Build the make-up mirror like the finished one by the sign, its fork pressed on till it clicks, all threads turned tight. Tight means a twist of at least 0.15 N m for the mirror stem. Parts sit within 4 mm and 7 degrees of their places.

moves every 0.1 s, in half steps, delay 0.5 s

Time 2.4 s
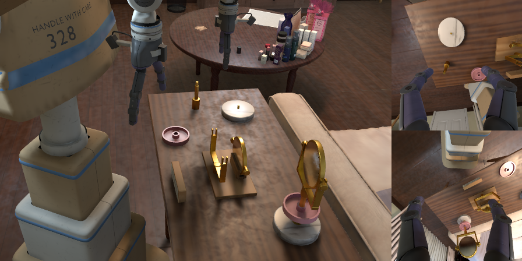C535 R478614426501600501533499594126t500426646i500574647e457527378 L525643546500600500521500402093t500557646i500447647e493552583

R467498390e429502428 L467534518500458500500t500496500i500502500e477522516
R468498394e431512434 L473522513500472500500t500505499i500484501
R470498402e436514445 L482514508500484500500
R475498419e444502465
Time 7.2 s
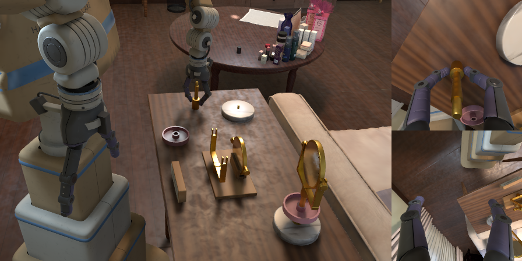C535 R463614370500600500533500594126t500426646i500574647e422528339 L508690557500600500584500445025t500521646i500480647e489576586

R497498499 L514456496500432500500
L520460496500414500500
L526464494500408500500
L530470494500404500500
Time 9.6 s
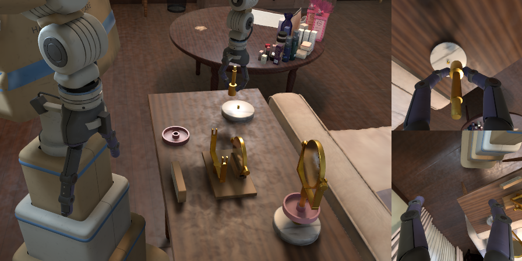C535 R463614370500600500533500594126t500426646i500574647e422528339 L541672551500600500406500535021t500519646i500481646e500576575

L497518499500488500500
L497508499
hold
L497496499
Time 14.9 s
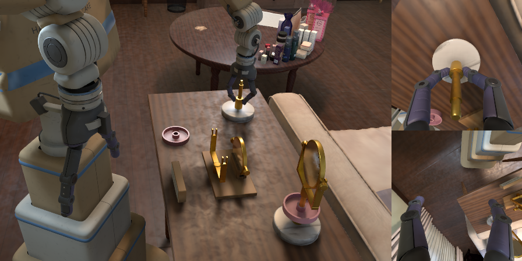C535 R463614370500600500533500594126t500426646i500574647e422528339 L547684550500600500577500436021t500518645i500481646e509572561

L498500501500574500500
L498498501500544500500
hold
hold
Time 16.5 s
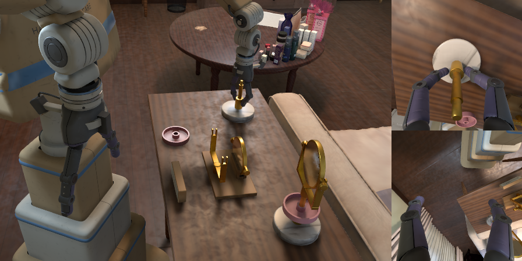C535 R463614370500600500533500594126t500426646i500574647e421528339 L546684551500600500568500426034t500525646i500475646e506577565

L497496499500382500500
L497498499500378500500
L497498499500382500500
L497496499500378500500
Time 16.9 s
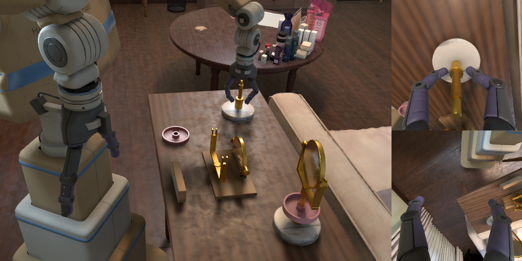C535 R463614370500600500533500594126t500426646i500574647e421528339 L546683550500600500600500504036t500527646i500474646e505581566

L497496499500378500500
L497498499500382500500
L497498499500382500500
L497496499500380500500e500506494
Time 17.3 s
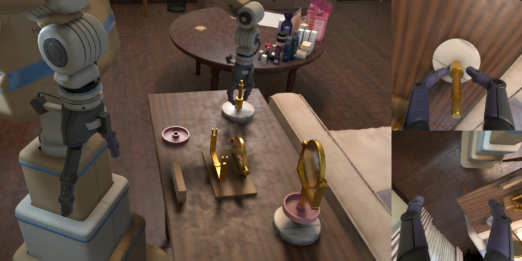C535 R463614370500600500533500594126t500426646i500574647e421528339 L546683550500600500564500577036t500527646i500474646e503584567

L497496499499380498500
L497496499499382498500
L496496502500380500500
L496496502500382500500
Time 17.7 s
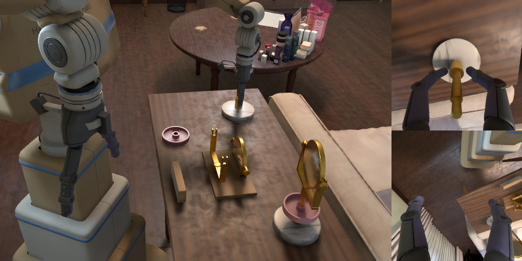C535 R463614370500600500533500594126t500426646i500574647e421528339 L546683550500600500483500599036t500527646i500474646e502587567

L497496499500380500500
L497498499499382498500
L497498497499382498500e498508496
L497496499499390498500
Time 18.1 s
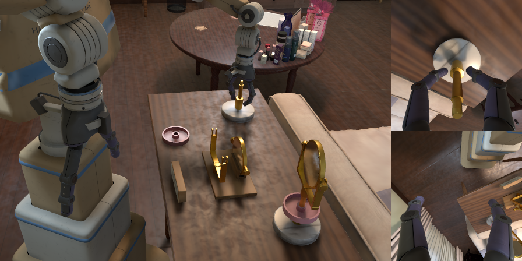C535 R463614370500600500533500594126t500426646i500574647e422528339 L546683550500600500414500552036t500527646i500474646e501589567

L497496499500428500500
L496496500500470500500
L497496499
hold
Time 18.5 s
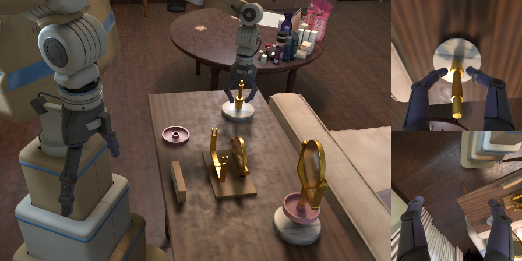C535 R463614370500600500533500594126t500426646i500574647e422528339 L546684550500600500405500469036t500527646i500474646e500592567

hold
Lt500496500i500505500
L497496499500502500500
L497496499500506500500t500496500
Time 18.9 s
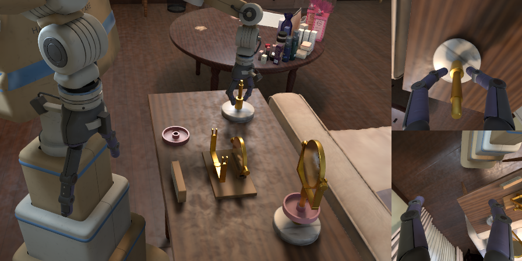C535 R463614370500600500533500594126t500426646i500574647e422528339 L546683550500600500420501440036t500527646i500474646e500593567

L496496500500510500500t500496500i500505500
L496496502500514500500t500496500i500505500
L496496502500528500500t500496500i500505500
L497498499500544500500t500495498i500508497
L497498499500570500500t500485494i500522490
L497500499500594500500t500476489i500534481
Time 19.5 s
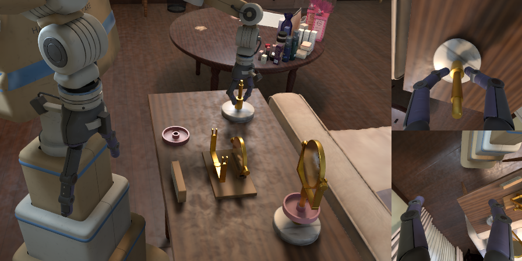C535 R463614370500600500533500594126t500426646i500574647e422528339 L546683550500600500418500443027t500523646i500479646e500592567

L497500499500608500500t500475488i500536480
L497500499500610500500t500474488i500536480
L497500499500612500500t500475488
L497500499500612500500
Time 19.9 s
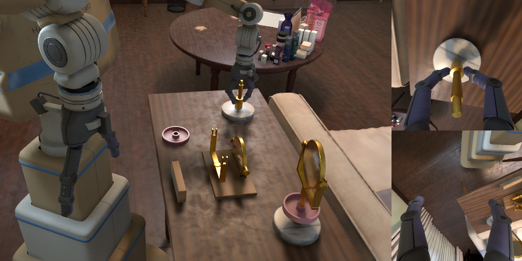C535 R463614370500600500533500594126t500426646i500574647e422528339 L546683550500600500407500464023t500521646i500481647e501592567

L497500499500610500500
L497500499500612500500
L496500500500610500500
L496500502500612500500
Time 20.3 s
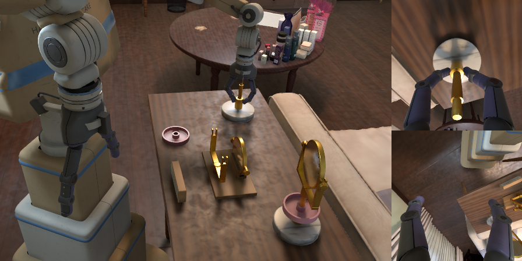C535 R463614370500600500533500594126t500426646i500574647e422528339 L546684550500600500408500538021t500519645i500482646e501590567

L496500502500610500500
L496500502500612500500
L496500502500610500500
L496500502502610499500
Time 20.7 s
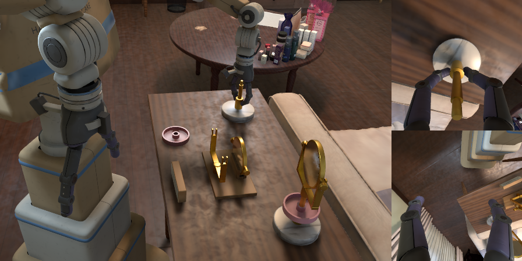C535 R463614370500600500533500594126t500426646i500574647e422528339 L546684550500600500471500596021t500519645i500482646e502587567

L498500501501610497500
L496500502499608498500
L498500501500610500500
L498500501502610499500
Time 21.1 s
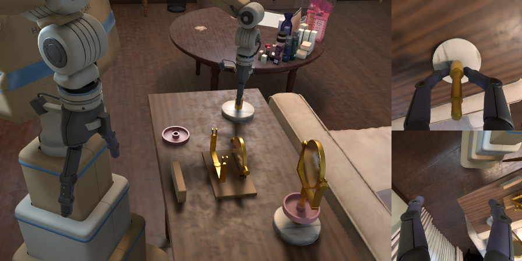C535 R463614370500600500533500594126t500426646i500574647e422528339 L546684550500600500539501592021t500519645i500482646e503585566

L498500501502610499500
L498500501500610500500
L498500501500610500500
L498500501499610498500
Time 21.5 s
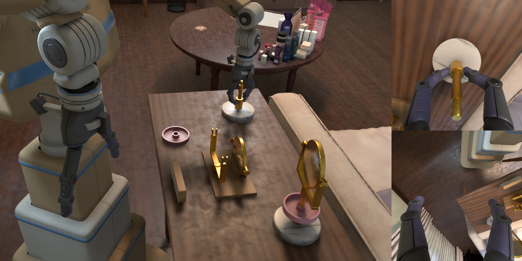C535 R463614370500600500533500594126t500426646i500574647e422528339 L546684550500600499593500538021t500519645i500482646e504583566

L498500501499610498500
L498500501499610498500
L498500501500610500500
L498500501500608500500
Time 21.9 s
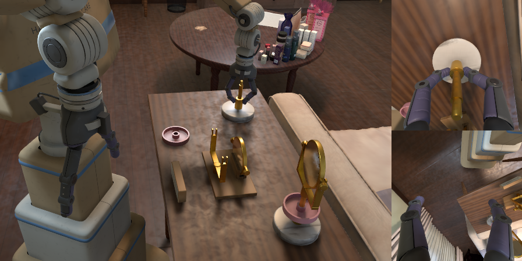C535 R463614370500600500533500594126t500426646i500574647e422528339 L546684550500600500588500452021t500519645i500482646e506580565

L498500501499598498500
L497500499499582498500
L497500499500548500500
hold
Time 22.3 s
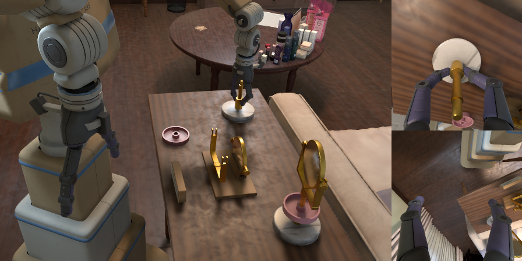C535 R463614370500600500533500594126t500426646i500574647e422528339 L546684550500600500538500407021t500519645i500482646e507578564

hold
hold
L497498499500496500500t500487495i500520492
L497498499500484500500t500501500i500501500
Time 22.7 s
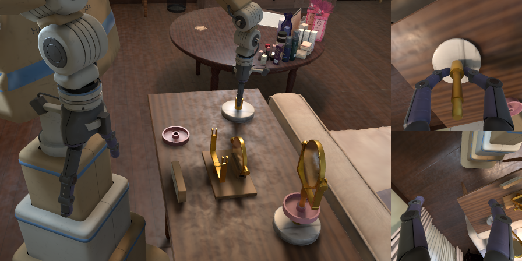C535 R463614370500600500533500594126t500426646i500574647e422528339 L546684550500600500475500403021t500519645i500482646e508575563

L497498499499444498500t500502500i500498500
L497498499499402498500t500504500i500496500
L497496499500378500500t500503500
L498494501500376500500
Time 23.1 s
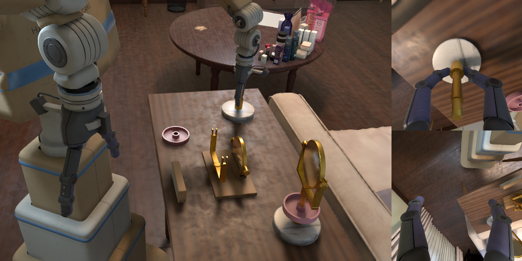C535 R463614370500600500533500594126t500426646i500574647e422528339 L546684550500600500472500404021t500519645i500482646e508575563

L497494499500374500500i500497500
L497494499500376500500t500502501
L497496499500378500500i500497501
L496496500500374500500
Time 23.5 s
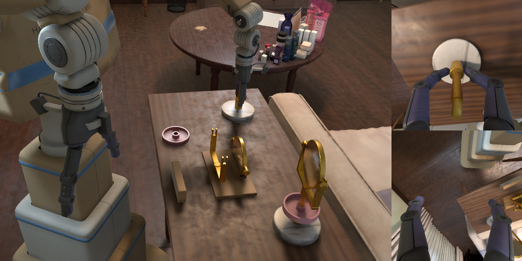C535 R463614370500600500533500594126t500426646i500574647e422528339 L546684550500600500540500409029t500524645i500478646e506578565

L496496502500374500500t500501500
L498496501500376500500
L497496499500376500500
L497496497498376501500
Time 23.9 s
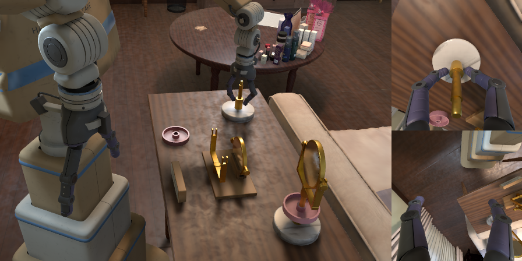C535 R463614370500600500533500594126t500426646i500574647e422528339 L546684550500600500593500463033t500525646i500475646e505581566

L497496499500376500500
L497498499500378500500
L497498499500376500500e500510494
L496496500500376500500
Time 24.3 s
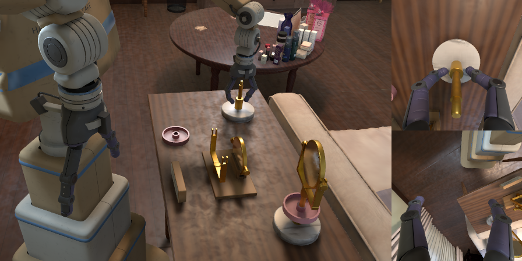C535 R463614370500600500533500594126t500426646i500574647e422528339 L546683550500600500587500549036t500526646i500474647e503584567

L497496499500374500500
L497496499500374500500
L498496501500374500500
L497496499500372500500
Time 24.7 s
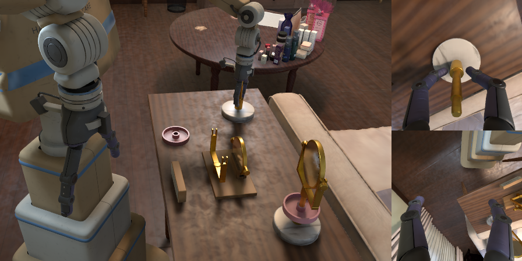C535 R463614370500600500533500594126t500426646i500574647e422528339 L546684550500600500518500598036t500526646i500474647e502587567

L497498499499374498500
L497498499499374498500
L497496499500376500500
L497496499500376500500
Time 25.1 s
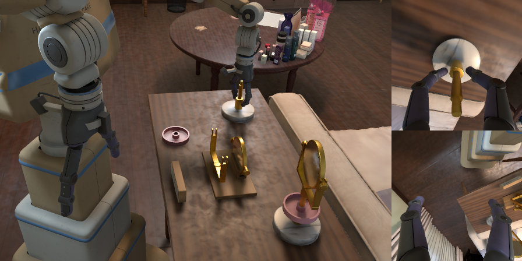C535 R463614370500600500533500594126t500426646i500574647e422528339 L546683551500600500427500568036t500526646i500474647e501590567

L496496500500378500500
L496496500500384500500
L497498499500426500500
L497498499499470498500
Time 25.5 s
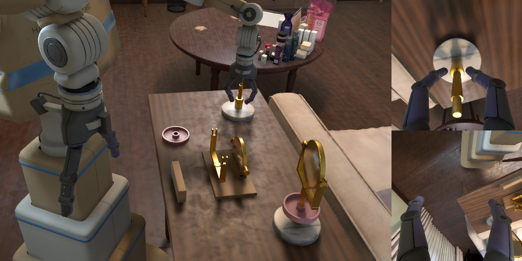C535 R463614370500600500533500594126t500426646i500574647e422528339 L546683550500600500400500495036t500526646i500474647e500593566

Le504494500
L498496501500500500500
L498494501
hold
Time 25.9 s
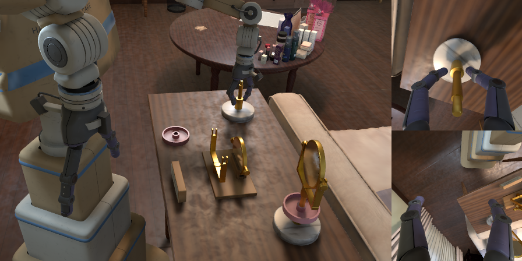C535 R463614370500600500533500594126t500426646i500574647e422528339 L546684550500600500431500427036t500526646i500474647e499596565

hold
hold
hold
Lt500495500i500506500
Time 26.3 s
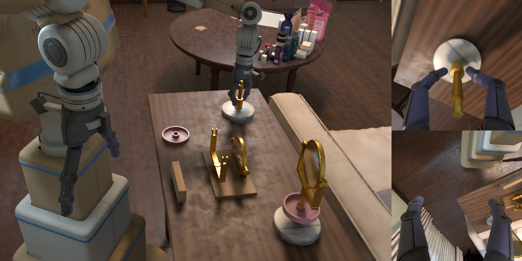C535 R463614370500600500533500594126t500426646i500574647e422528339 L546683550500600500432500427036t500526646i500474647e499595566

L497498499500502500500
L497498499500506500500i500506500
L497496499499512498500t500495500i500506500
L497496499499522498500t500501500i500506500
L496496500500534500500t500496499i500507498
L496498500502558499500t500485495i500521491
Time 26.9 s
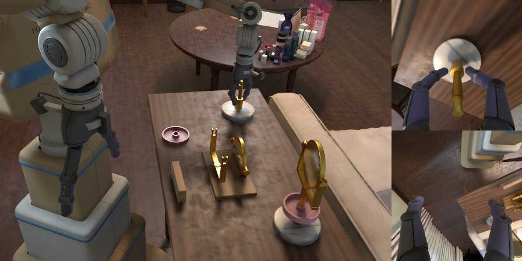C535 R463614370500600500533500594126t500426646i500574647e422528339 L546683551500600500431500427029t500523646i500478647e499595566

L497500497500586500500t500475489i500533482
L497500497500606500500t500473487i500537478
L497500497500612500500t500473487i500538478
L497500497500614500500
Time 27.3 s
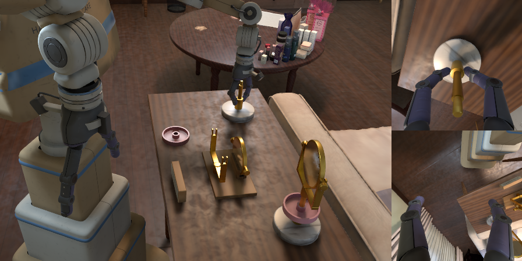C535 R463614370500600500533500594126t500426646i500574647e422528339 L546683551500600500421500439025t500522646i500481648e499594566

L495500498500612500500
L495500498500610500500
L495498498500614500500
L495500498500612500500
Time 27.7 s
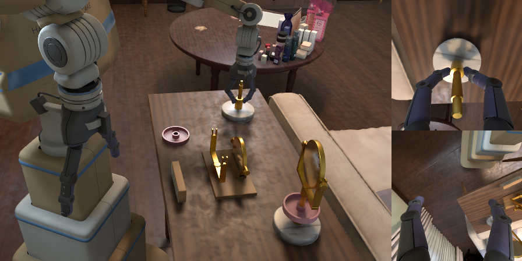C535 R463614370500600500533500594126t500426646i500574647e422528339 L546684551500600500400500503021t500519645i500482646e500593566

L495500498500614500500
L496500500502614499500
L496500500502612499500
L496500500500612500500
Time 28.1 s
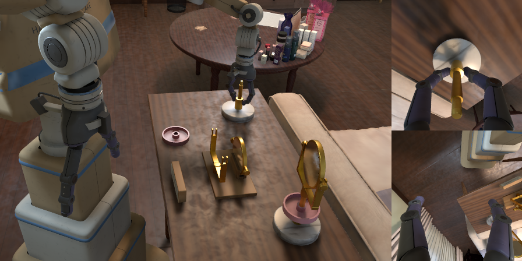C535 R463614370500600500533500594126t500426646i500574647e422528339 L546684550500600500440500580021t500519645i500482646e501590567

L496500500500614500500
L496500500500612500500
L496500500502610499500
L496500502502612499500
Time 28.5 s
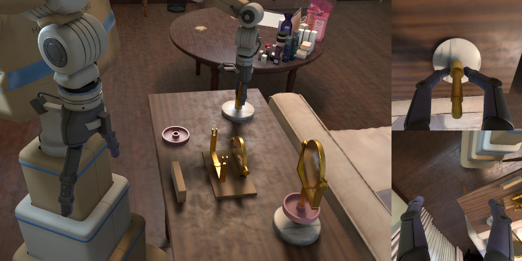C535 R463614370500600500533500594126t500426646i500574647e422528339 L546684550500600500505500600021t500519645i500482646e502588567

L496500502500614500500
L496500502500612500500
L496500502502612499500
L496500502501614497500
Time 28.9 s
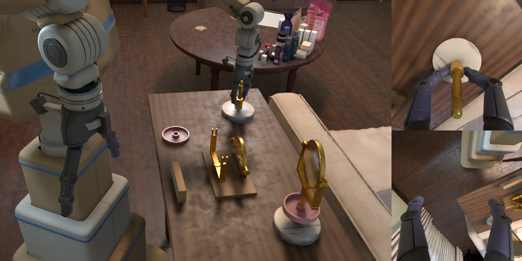C535 R463614370500600500533500594126t500426646i500574647e422528339 L546684550500600500582500558021t500519645i500482646e503586567

L496500502500610500500
L498500501500610500500
L498500501500614500500
L498500501499614498500
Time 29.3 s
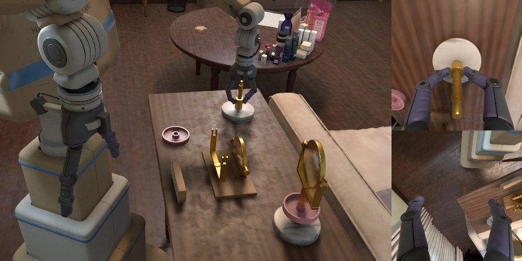C535 R463614370500600500533500594126t500426646i500574647e422528339 L546684550500600500600500491021t500519645i500482646e504583566

L497500499499612498500
L497500499502604499500
L497500499500592500500
L497500499500566500500
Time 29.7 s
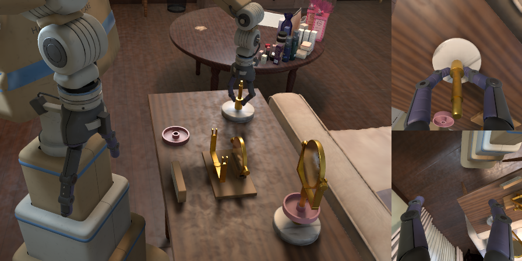C535 R463614370500600500533500594126t500426646i500574647e422528339 L546684550500600500563500422021t500519645i500482646e505581566

L497498499499534498500
hold
hold
L497498499500496500500t500480492i500530486
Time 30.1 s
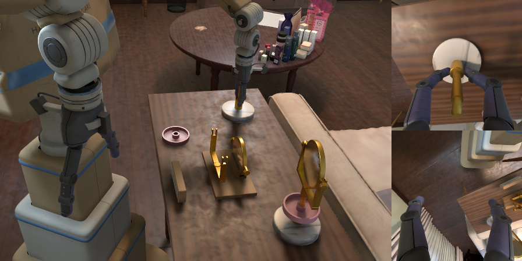C535 R463614370500600500533500594126t500426646i500574647e422528339 L546684550500600500495500400021t500519645i500482646e506578565

L497498499500484500500t500493498i500511497
L497498499500444500500t500501500i500499500
L497498499500402500500t500503500i500497500
L497498499500380500500t500505500i500496500
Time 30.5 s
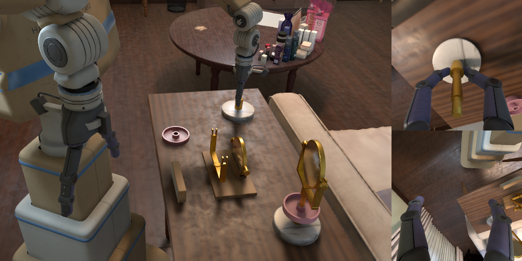C535 R463614370500600500533500594126t500426646i500574647e422528339 L546684550501600500480500402021t500519645i500482646e506577565

L497496499500374500500t500507500i500493499
L497494499498376501500t500504500
L498494501500374500500i500497500
L498496501500376500500
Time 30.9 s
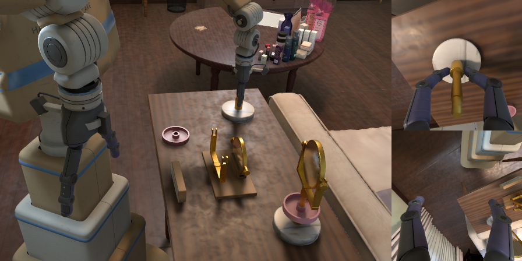C535 R463614370500600500533500594126t500426646i500574647e422528339 L546684550500600500516500401026t500521646i500479647e506579565

L497496499500376500500
L497496499500378500500
L496496500500374500500
L496498500500378500500
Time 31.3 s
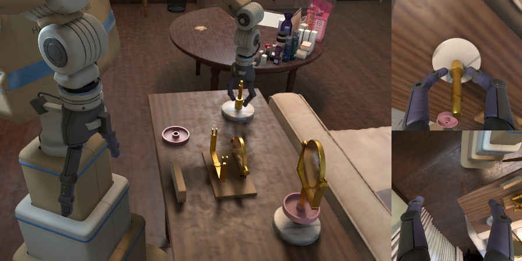C535 R463614370500600500533500594126t500426646i500574647e422528339 L546684550500600500587500450037t500527646i500474646e504582566

L497498499500378500500
L499496498500378500500
L497496499500376500500
L497496499500378500500
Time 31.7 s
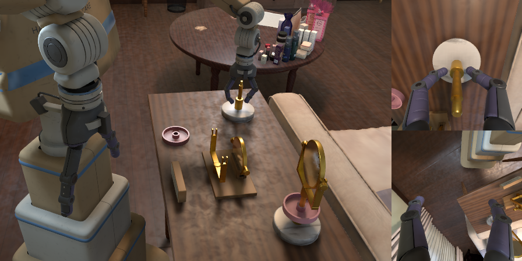C535 R463614370500600500533500594126t500426646i500574647e422528339 L546684550500600500593500537037t500527646i500474647e503585567

L496496500500378500500
L497496499500376500500
L497498499500376500500e500508494
L497498499500378500500
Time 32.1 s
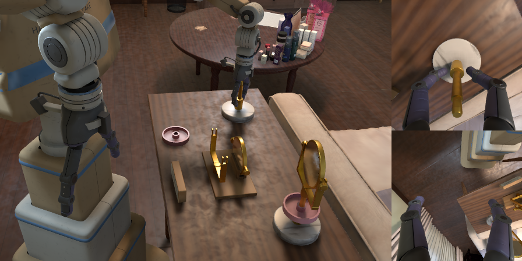C535 R463614370500600500533500594126t500426646i500574647e422528339 L546684550500600500531500595037t500527646i500474647e502589567

L498496501499376498500
L497496499499376498500
L496496500500376500500
L496496500498376501500
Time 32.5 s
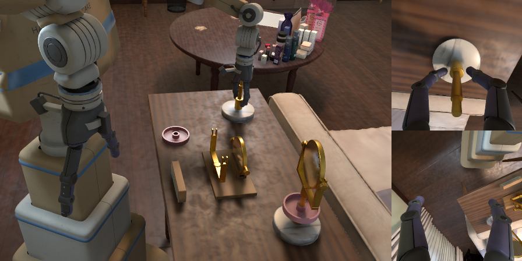C535 R463614370500600500533500594126t500426646i500574647e422528339 L546684550500600500437500578037t500527646i500474647e501591566

L497496499500374500500
L497498499500376500500
L497498499500382500500
L496496500500424500500
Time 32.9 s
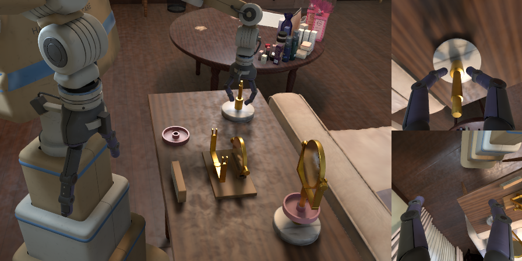C535 R463614370500600500533500594126t500426646i500574647e421528339 L546684550500600500401500512037t500527646i500474647e500594566

hold
L497496499
hold
Lt500496500i500505500
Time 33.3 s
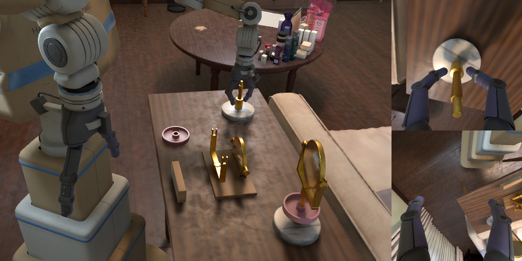C535 R463614370500600500533500594126t500426646i500574647e422528339 L546684550500600500427500432037t500527646i500474647e499597565

hold
L497496499499504498500t500496501i500505500
L497496499499510498500t500496501i500505500
L497496499500516500500t500496500i500505500
L497496499500528500500t500494500i500501500
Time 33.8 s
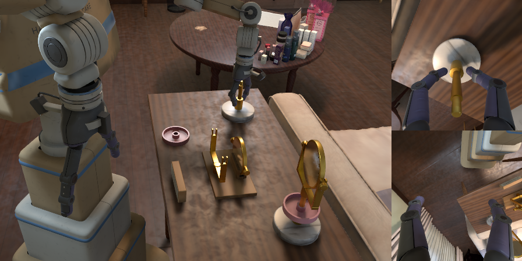C535 R463614370500600500533500594126t500426646i500574647e422528339 L546684550500600500436500423035t500526646i500475647e498597565

L497498499500544500500t500494498i500508497
L497498499502572499500t500485494i500523490
L496500502502596499500t500476488i500536481
L496500502500610500500t500474487i500538479
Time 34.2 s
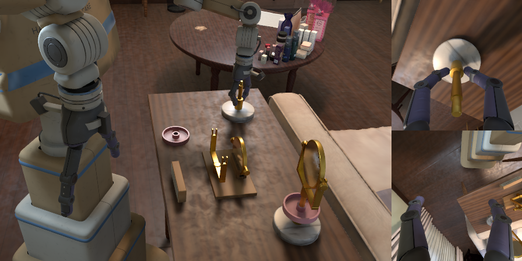C535 R463614370500600500533500594126t500426646i500574647e422528339 L546684550500600500432500427025t500521647i500479647e498597565

L496500502500614500500t500474487i500538479
L498500501500614500500
L498500501500612500500
L498500501500612500500
